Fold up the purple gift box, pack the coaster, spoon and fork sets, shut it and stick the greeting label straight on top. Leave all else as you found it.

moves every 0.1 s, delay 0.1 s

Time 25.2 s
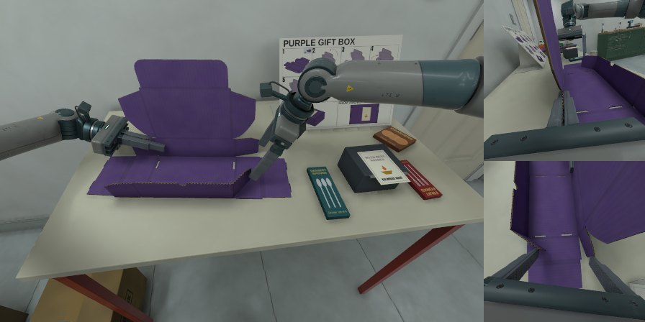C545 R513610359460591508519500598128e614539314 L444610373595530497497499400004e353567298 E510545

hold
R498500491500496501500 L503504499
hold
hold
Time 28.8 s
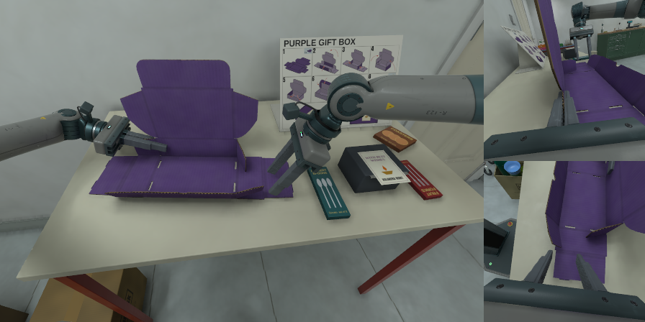C545 R522611339458591502504500600060e628539305 L446610374595530498498500400003e353567298 E510545

R506499478500507500540
R503499478500509500532
R482500486500513500500
R461500499500517500500e465488524
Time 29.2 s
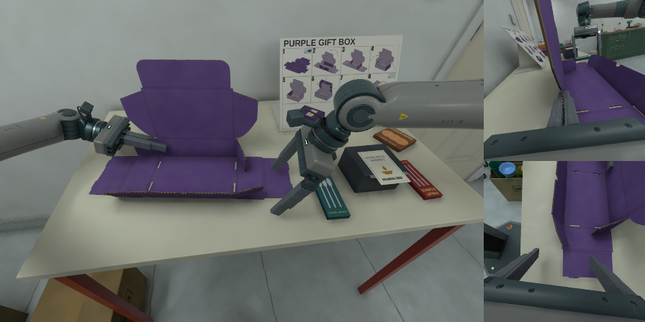C545 R523611333458591505512500599128e631538303 L446610374595530498498500400003e353567298 E510545

R458500519500514500500e460490528
R469499536500507500500
R482499540500496501500
R488499534500487501500
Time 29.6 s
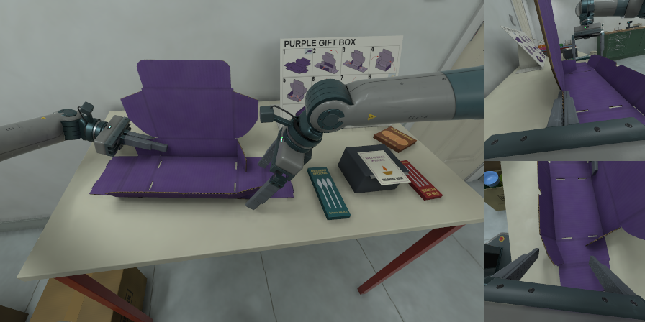C545 R511611340460591511525500597128e621535310 L446611374596529498498500400003e354567299 E510545

R490499527500482501500
R491499523501481500500
R493500516501486500500
hold
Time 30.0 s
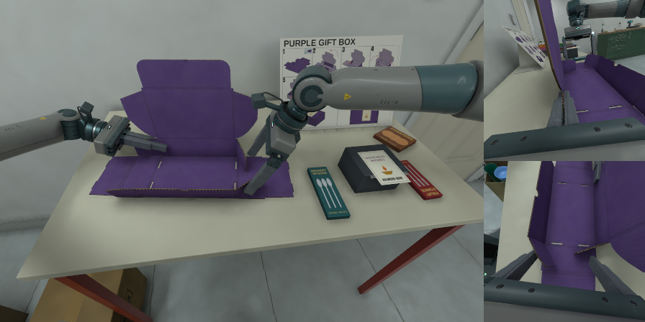C545 R507611350458591501504500600128e613540315 L446611374595530498498500400003e353567298 E510545

hold
hold
R501499500
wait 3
R501499501
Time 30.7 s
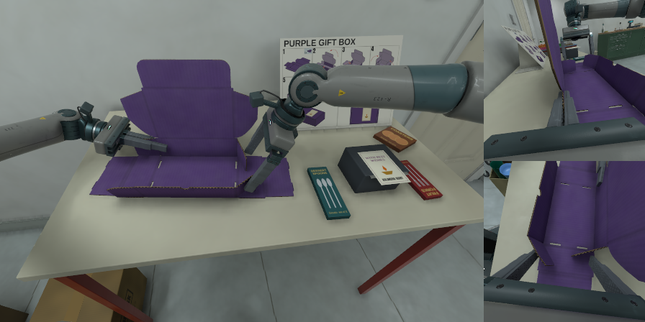C545 R507611351458591501502500600128e613540316 L446611374595530498498500400003e353567298 E510545

hold
hold
hold
R495500499500500500460
R487500499500500500460
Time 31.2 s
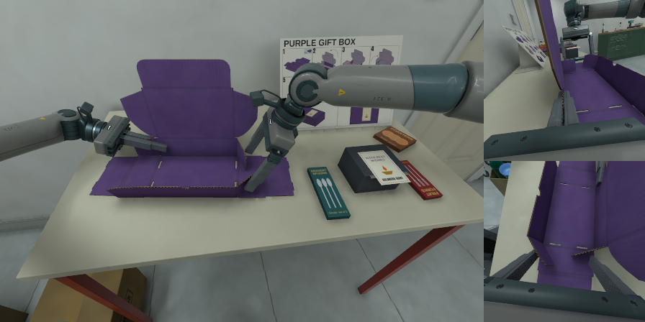C545 R507611351458591501502500600128e613540316 L446611374596530498498500400003e353567298 E510545

R473500499500500500460
R462499500500500500472e467497515
R461499500e467496514
R469499500
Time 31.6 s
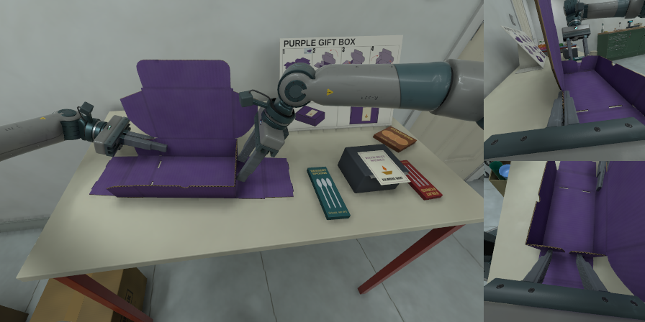C545 R500611351458591501502500600060e606540319 L446611374595530497497500400003e353567298 E510545

R481499499
hold
hold
hold
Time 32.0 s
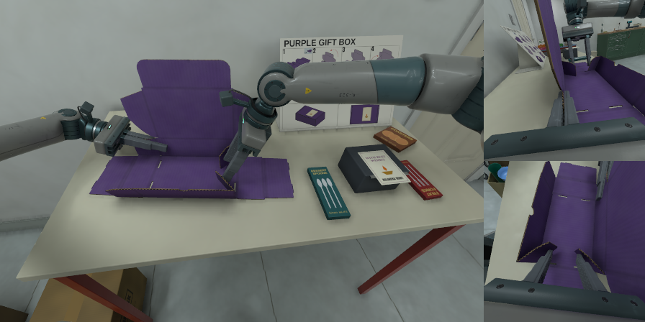C545 R492611351459591500502500600060e599539322 L446610374596530497497500400003e353567298 E510545

hold
R491500502500500501540
R483500504500500501540
R480500505500500500540
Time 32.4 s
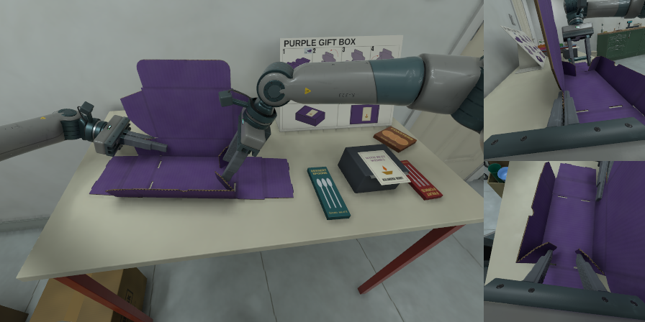C545 R491611351458591501502500600065e599539322 L446610374595530497497500400003e353567298 E510545

R483500503501501500514
R490501495
R496497487
R500476488
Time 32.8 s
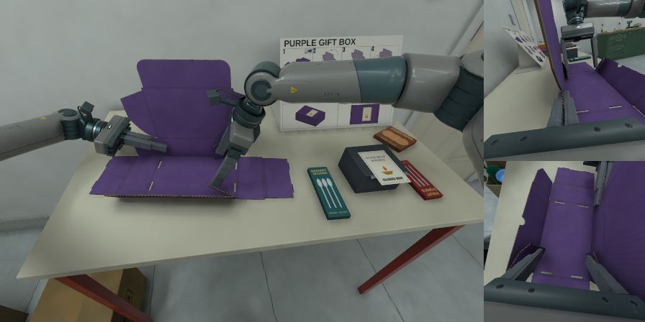C545 R485611352458591501502500600110e594539324 L446610374596530497497500400003e354567298 E510545

R503454495
R511443501500499501500
R522447503500499502500
R540466504499500503500e537491484
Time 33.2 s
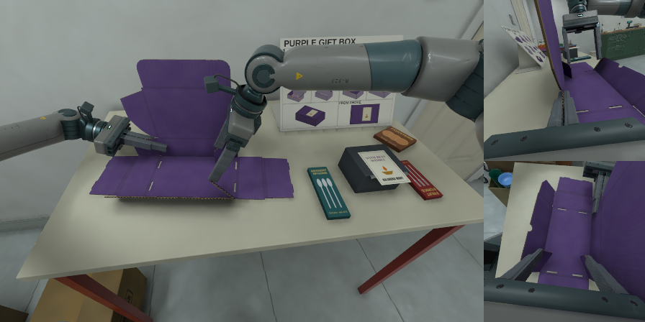C545 R486600350458591502502499600110e595533322 L446610374596530497497500400003e354567298 E510545

R556484504499500504500e552504479
R567498504500500505500e562516474
R571506503500500505500e563522471
R571512501500500504500e559525469 L501502498500500498500
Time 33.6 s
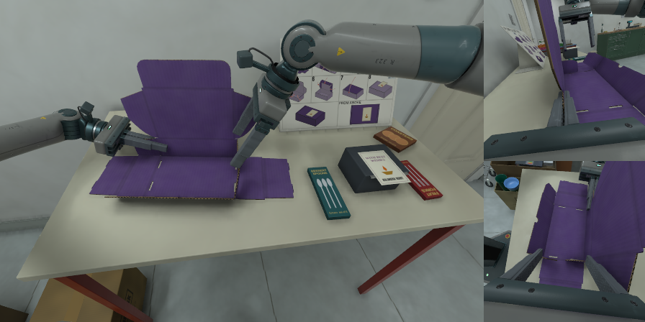C545 R505592352453588502502499600110e616534313 L446611374595530497497500400003e353567298 E510545

R570517501500500503500e553524468 L500500499500500496500
R569522499e550525466 L499499499499500494500
R568527499e545524466 L499498499499500493500
R561532498 L499497498500500493500
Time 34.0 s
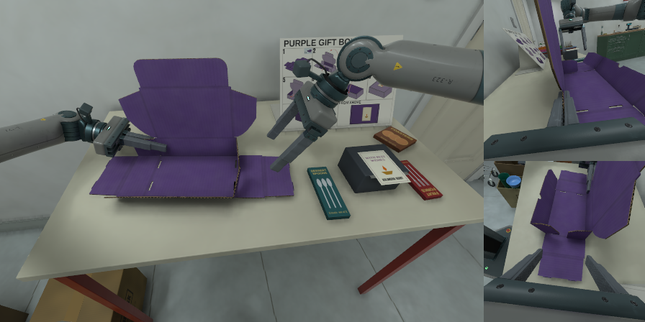C545 R525597352450587502502499600110e630540304 L446610374596527497497500400003e353568298 E510545

R550537498 L498496498500500492500
R532543498
R515545498
R496535499
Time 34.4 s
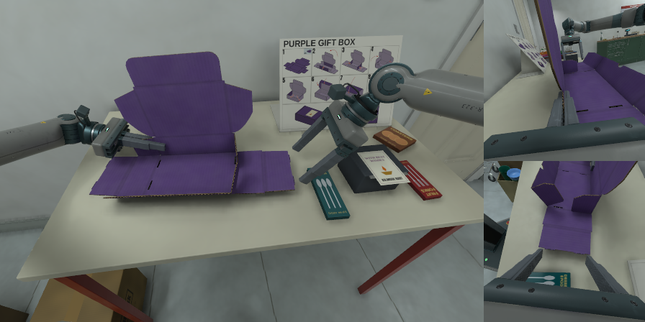C545 R542609352450586502502500600110e641549295 L445609374598521497497500400003e353569298 E510545

R484520500
R477503500
R476491500e486493514
R478478500500500500500e486485513 L501503499500500500500
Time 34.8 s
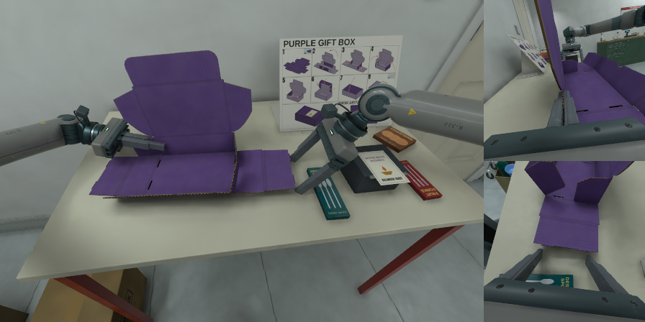C545 R539618352450587501502500600110e639554297 L445609374598521497497500400003e353569298 E510545

R478468499 L502504499500500502500
R473459499 L505505498500500502500
R470456498501500500500 L506505498499500503500
R472465492504504497500 L506506498499500504500
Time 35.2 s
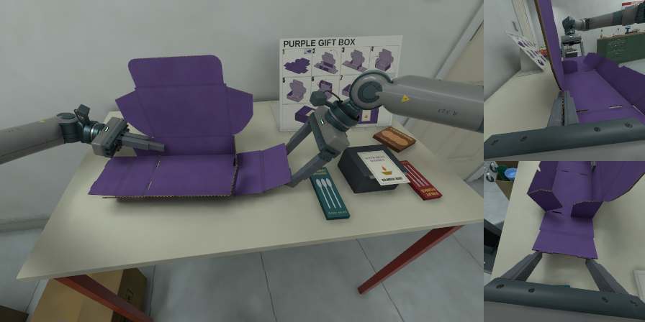C545 R532609352450587501503500600110e635548301 L445610374597525498497500400003e353568298 E510545

R476476485508508495500 L505505498500500504500
R480485479511511493500 L504505498
R481489476513512492500e487462502
R481494473514514490500e475460508
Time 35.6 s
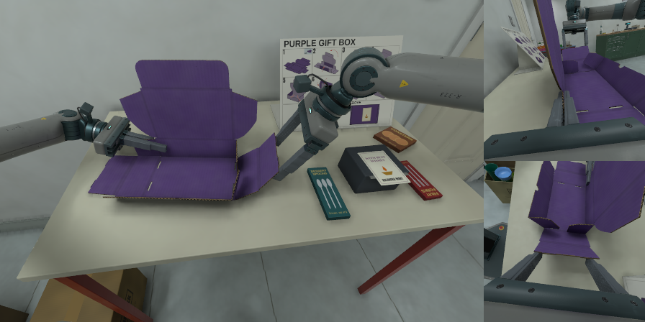C545 R524600348455589511510492599110e630538303 L446611374596529497496500400003e354568299 E510545

R480499471514516488500e462458515
R479502470514517487500e447460522
R479503470514518486500e433461527
R480504472513517486500e421466528
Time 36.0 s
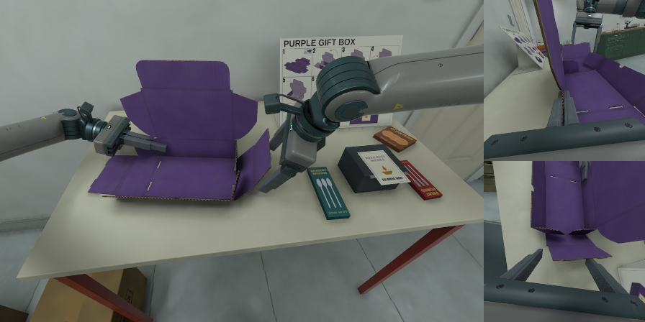C545 R516599338474590535526472592110e614520310 L446611374596529496496500400003e354567299 E510545

R480505475511516485500e410469526
R480506476510515484500
R479507478508515482500
R475508483506516479500
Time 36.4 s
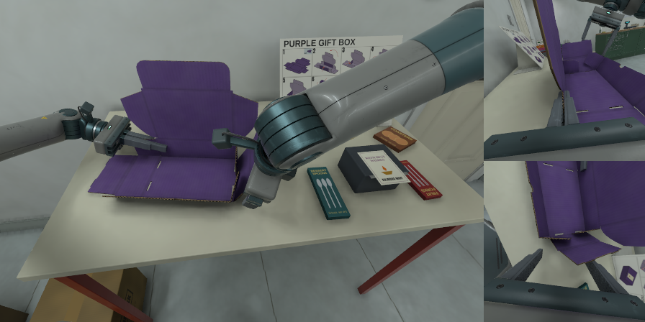C545 R510600331494587548535457583111e592512316 L446611374595529496496500400003e354567299 E510545

R473509491503517477500
R479503508503514482500
R487495524502509489500
R496490538502503496500
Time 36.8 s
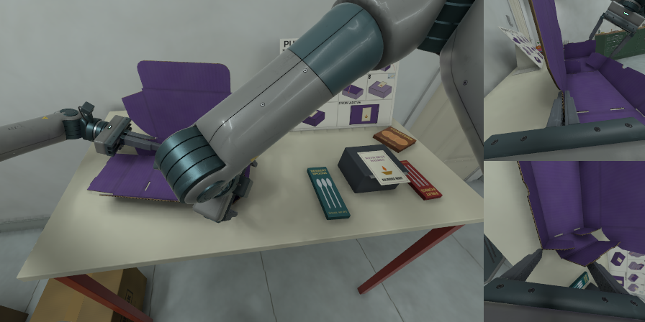C545 R502602328524582553538442572111e557508319 L447611373596529495495500400004e354568300 E510545

R499487542501496499500
R495490534501482500500e523496499
R490493523501467500500
R487497513499457500500
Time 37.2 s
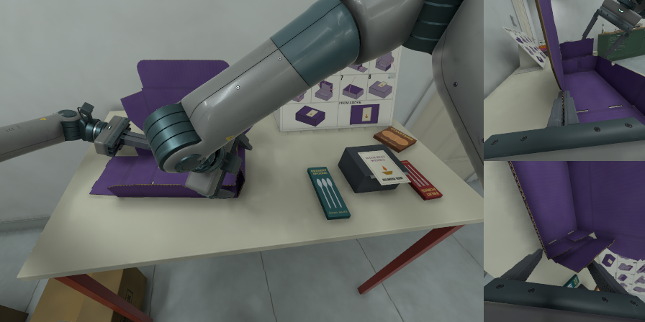C545 R500599342523580556530440574110e561507318 L446611374596529498498500400003e353567298 E510545

R487499507495454501500
R489504505487456500500e559511500 L502504498499501501500
R491508505480460498500e549509498
R493512505475465495500e532511500
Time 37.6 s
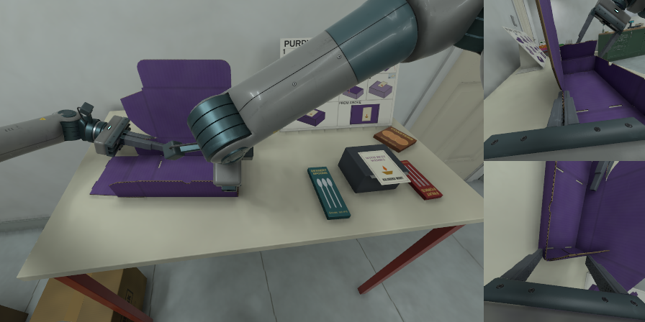C545 R496598344498583556494444583110e575508318 L446611374596529499499500400003e353567298 E510545

R494515505472469492500
R494516504472477491500
R495517503474485491500
R496519501478493491500
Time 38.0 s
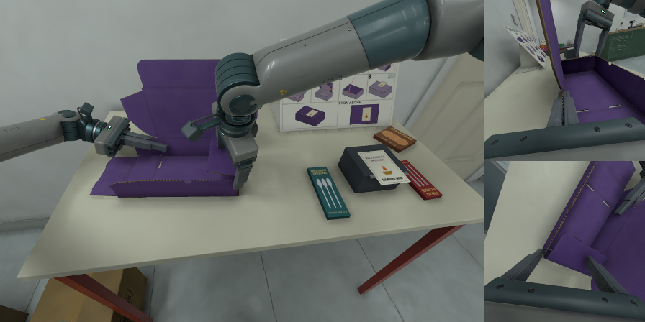C545 R494603346491597522457476587110e580515320 L446611374596529499499500400003e353567298 E510545

R498521500481498491500
R500524499487502494500
R502524499493504497500
R505520497498498499500
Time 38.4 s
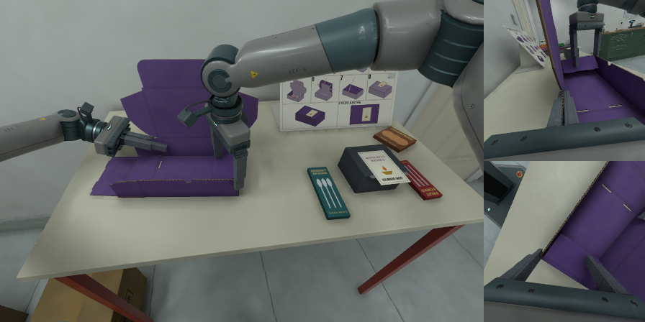C545 R494609347499600501453499588111e574522324 L446611374596529499499500400003e353567298 E510545

R509513493500489500500
R513506493500482500500 L502504497
R514501495500480500500
R510500497500485499500
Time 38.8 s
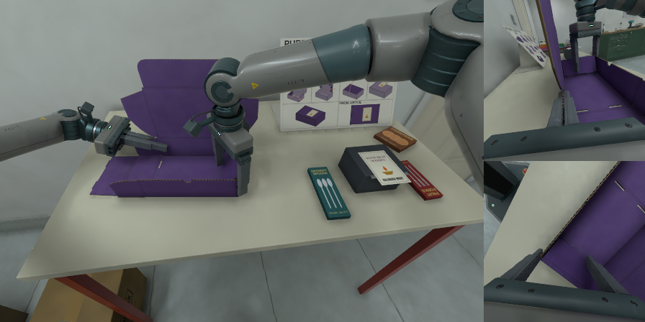C545 R496614345499600500443499582110e577525324 L447611374596530498498499400003e354567298 E510545

R506500499500492499500
hold
hold
hold
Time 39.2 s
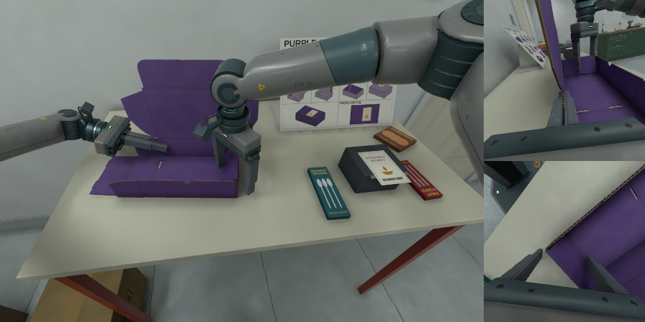C545 R498614345500600501434499575110e578525324 L447611374596530498498499400003e353567298 E510545

R501500499500500500460
R501500499500500500460
R501500499500500500460
R502499498499501500483
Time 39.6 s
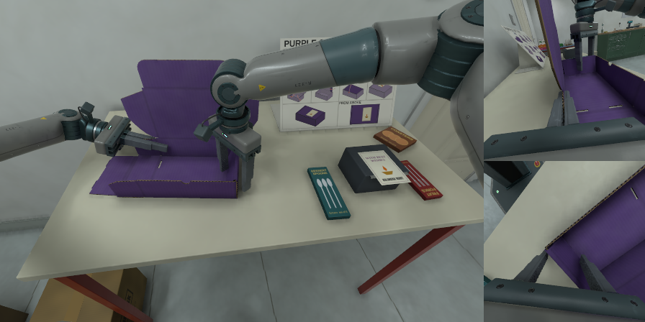C545 R498614345499600501434499575071e578525324 L447611373595530497497499400003e354567298 E510545

hold
R503500498499501499500
R503501500500496499500
R504503503500485499500e498503501
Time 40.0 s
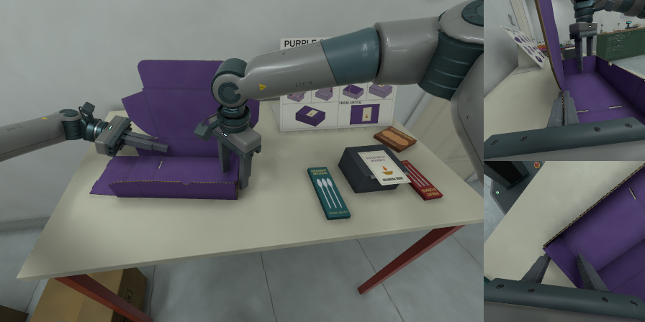C545 R498614345499600500434499575065e579525324 L447611373596529497497499400003e354567299 E510545

R505505506500472499500
R505508510500459499500
R504509512500453499500
R502507511500454499500
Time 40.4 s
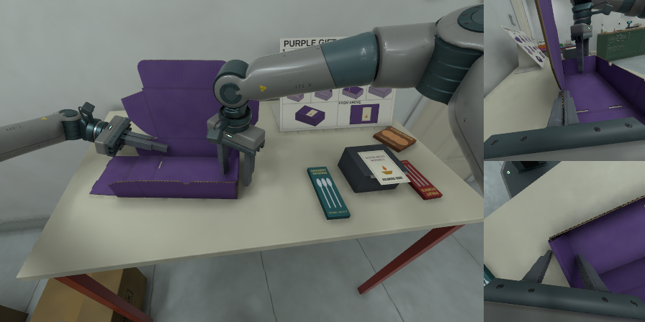C545 R499616348499600500410499543064e579529325 L447611374595530497498499400003e353567299 E510545

R501504508500461499500
R501502505500471500500
R501501503500480500500
R501501501
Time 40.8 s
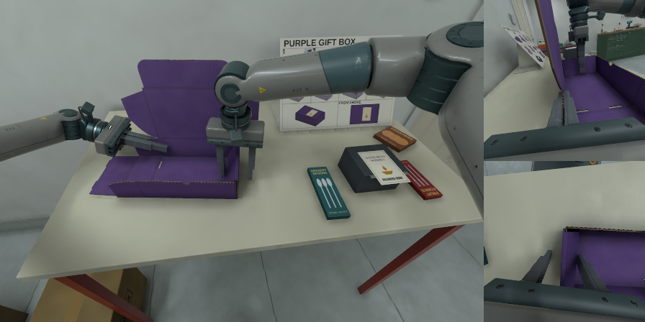C545 R499617350499600500400499506064e579533326 L447611373595530497497499400003e353567298 E510545

hold
hold
hold
R501500499500500500460
R501500500500500500460
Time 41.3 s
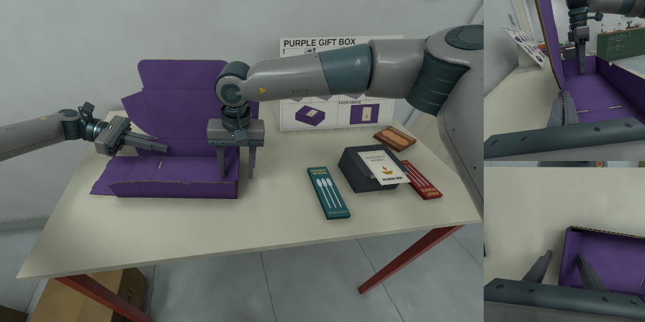C545 R499617351499600500400499502064e579533326 L447611373595530497497499400003e353567298 E510545

R501500500500500500460
R505500499500500498469
hold
hold
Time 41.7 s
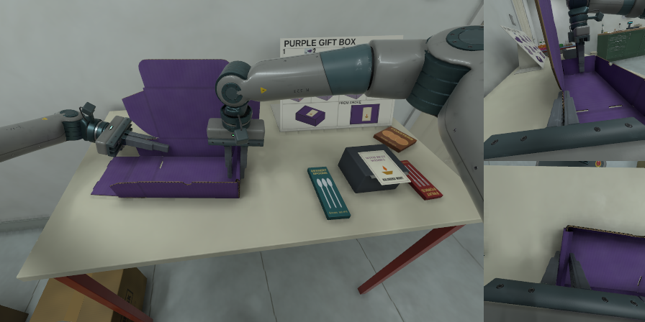C545 R499617351498600500400498502018e580533326 L447611373596529498498499400003e353567299 E510545

hold
hold
R500500499500500500497
R500501499
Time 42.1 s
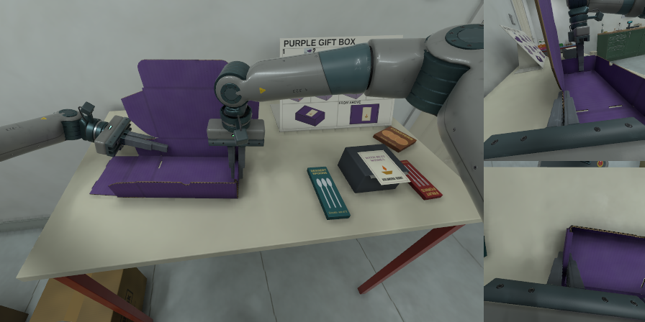C545 R499617351500600500400500502009e579533326 L447611374595530497498499400003e353567298 E510545

R500505499500500500497
R500509499
R499512499
R499515499
R499518500
R500518499
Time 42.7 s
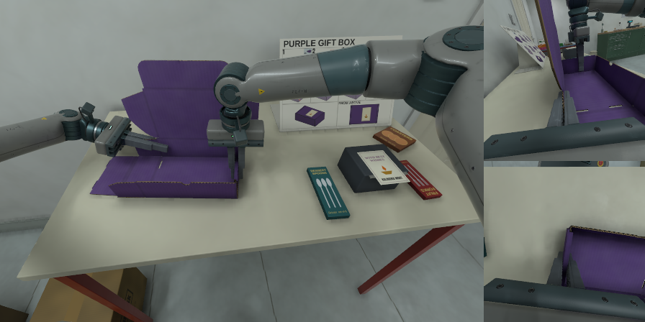C545 R499618351500600500400500502009e579534327 L447611374595530498498500400003e353567299 E510545

R500511499499500501500
R500502499e500500500
R500500499
hold
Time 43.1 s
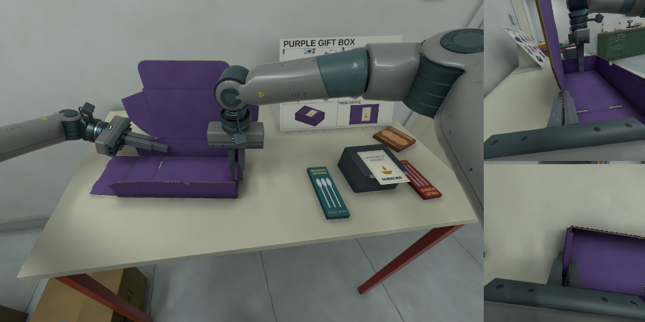C545 R499619351500600501400500502009e579534327 L447611374595530498498500400003e353567299 E510545

hold
hold
R500502499 L500501499500500500540
R501504500500500500500 L498499498500501502540
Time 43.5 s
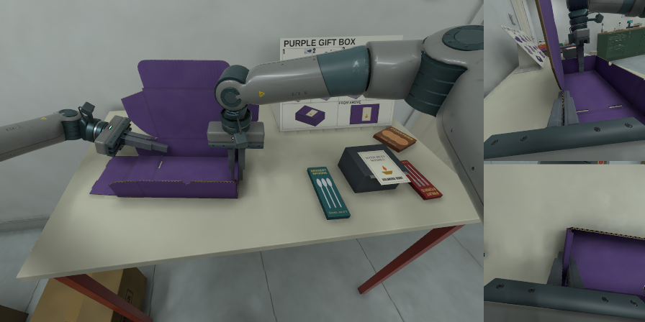C545 R499619351500600501400500502009e579533326 L447611374595530498498500400005e353567299 E510545

R502504499 L486495496502504511540
L471494492503508522540
L457495491504511530540
L451497490504513534540
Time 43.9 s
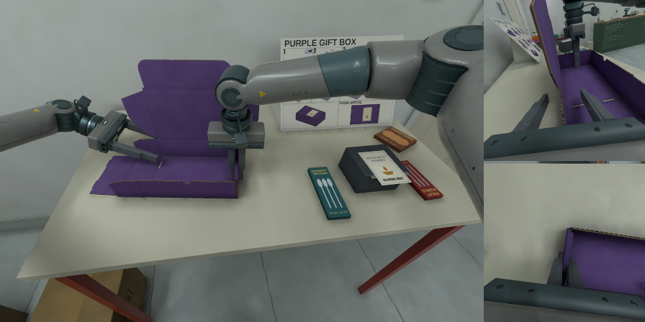C545 R500619351500600501400500502009e580533326 L439610372588547492490501400091e353562298 E510545

L451498488505514535537
Re499504501 L456498483506515535500e502476505
L465500476508518533500e501479502
L473501469508520531500e499483498
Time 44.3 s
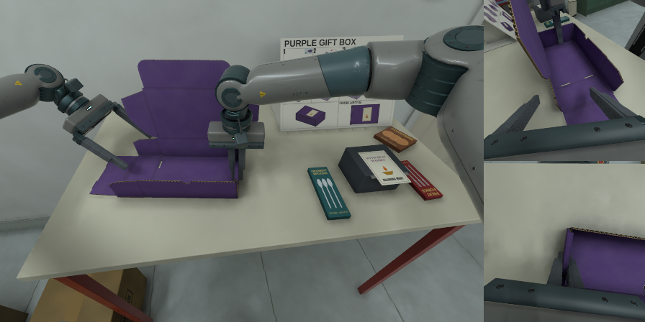C545 R500619351500600501400500502009e580533326 L426610368565574485475502403128e353557298 E510545

L482501457506521522500e495490491
L491500449503519512500e491496484
L504499449501508505500e487499475
R502504499 L516500455500494501500
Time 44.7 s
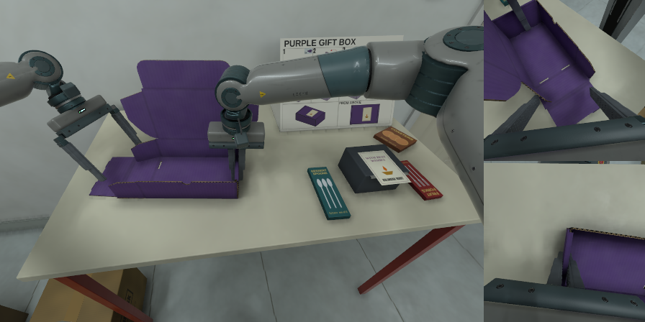C545 R500619351500600501400500501009e579533326 L420610354542588479455500411128e351552295 E510545

L525499468500477500500
L528499483499467499500
L524499503499469499500
L519500520499476499500
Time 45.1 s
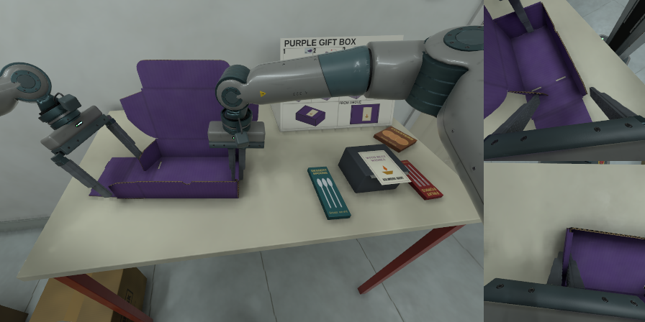C545 R500619351500600501400500501009e580533326 L427610345545589490478500402128e346553284 E510545

L514500525500485499500
L510500523500490499500
L506500514
hold
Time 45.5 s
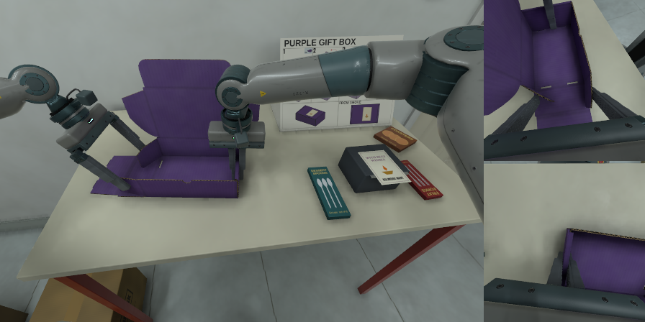C545 R500619351500600501400500503009e580533326 L431611352547588498496500400128e347553286 E510545

hold
L502499500
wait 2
L508499500501499503490
L515499500501499505490
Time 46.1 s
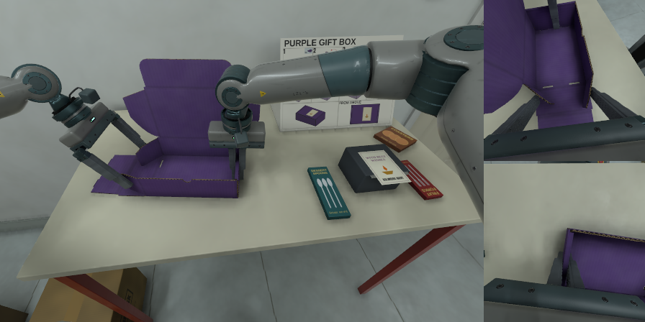C545 R500619351500600501400500503009e580533326 L432611353547588498498500400128e347553288 E510545

L529499499501500505490
L540499499500500503460
L541499498500500501460e516493528
L534499499500500500480e513496523
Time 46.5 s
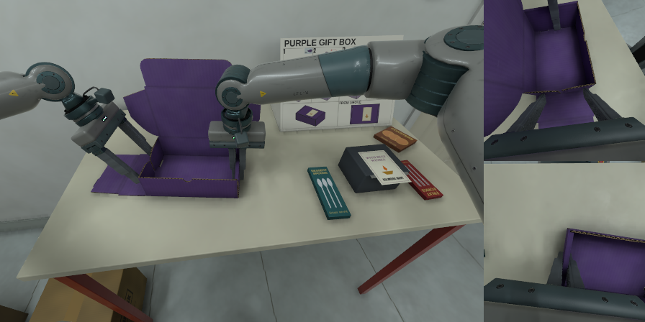C545 R500619351500600501400500502009e580533326 L439611353542591499498500400080e350552294 E510545

L521499498e508497513
hold
hold
L502499499
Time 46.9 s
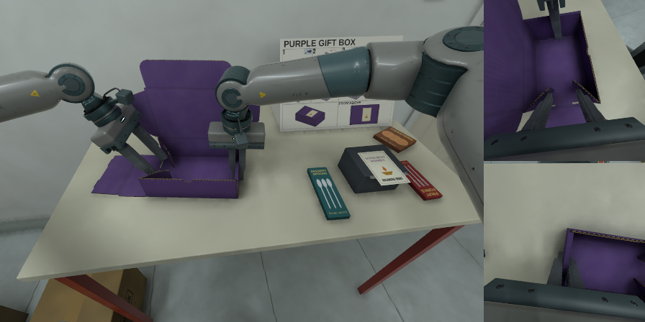C545 R500619351500600501400500502009e579533326 L447611353542591499498500400060e353551299 E510545

hold
hold
L510499499500500500540
L518499500500500500540
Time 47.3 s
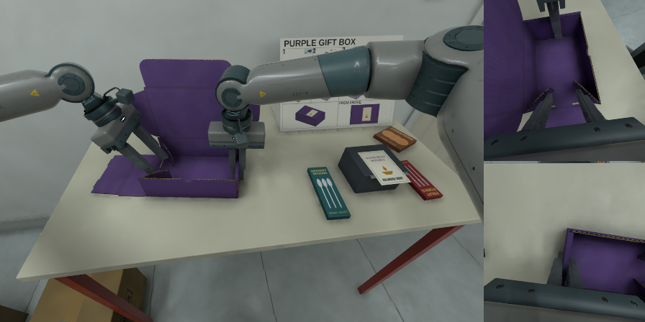C545 R500619351500600501400500502009e579533326 L447611353542591499498500400060e353551299 E510545

L521500503500500500533
L518500504
L512501503
L506497499
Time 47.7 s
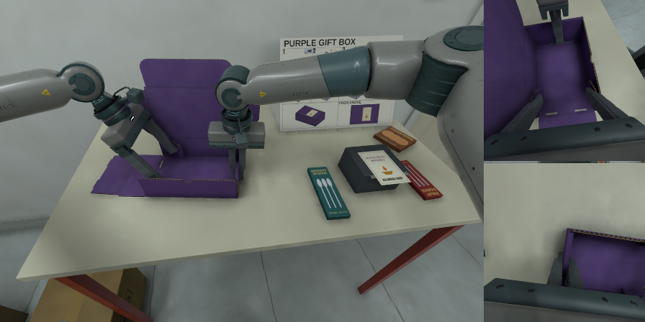C545 R500619351500600501400500502009e579533326 L452611354542591499498500400110e356550303 E510545

L500476498
L494454497
L477450498500500498500
L459463499500500497500
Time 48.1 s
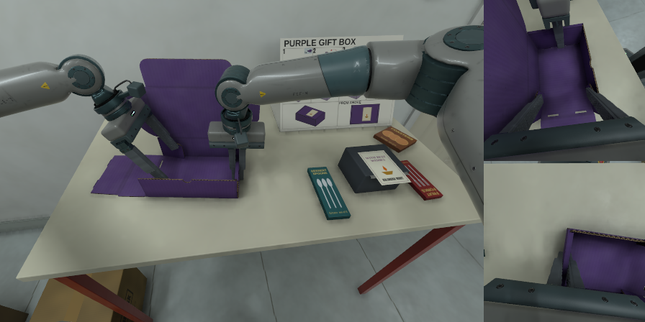C545 R500619351500600501400500502009e579533326 L453603353542591499498500400110e356548302 E510545

L441482500500500495500
L430495500500500495500
R500503498500500502500 L425504500500500495500
R500502498500500505500 L424509501
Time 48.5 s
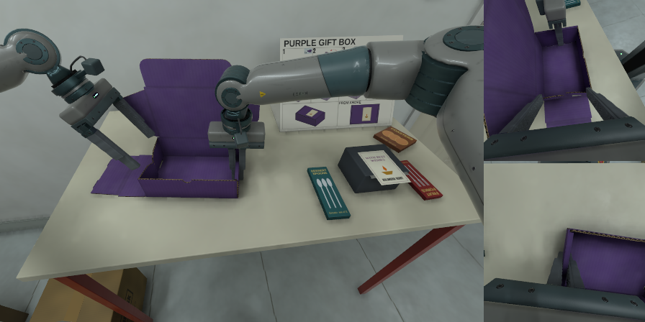C545 R500619351500600501400500502009e579533326 L436596354547588499498500400110e349549292 E510545

R501502498500500507500 L424514500500500498500
R501501498500500507500 L426518500
R501501499500500505500 L431524499
L441530500
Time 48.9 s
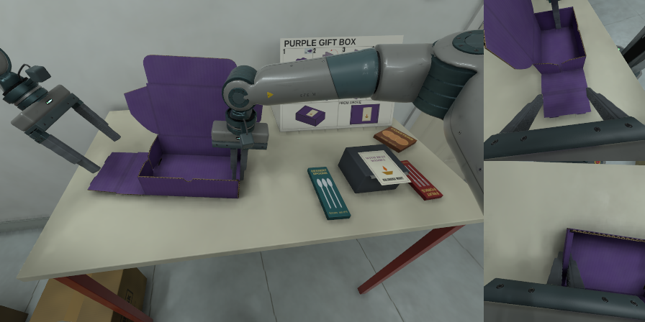C545 R500619351494600501400494502009e584535325 L411600354550586499498500400110e343553277 E510545

L461539500
L481545500
L502536499
L516521499
